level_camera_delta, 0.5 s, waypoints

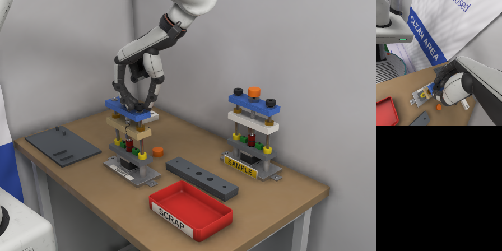R -122 431 1060, 0 100 0, -97 0 26, 19, tips 22 47 176, 34 88 178, 8 88 177, -14 60 80, -31 60 72. Base. Camera 651, 0 42 91, 100 1 0

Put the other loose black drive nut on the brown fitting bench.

R499493498500550499507t499496500i500502500m500502500r500496504l500500504 B500500500
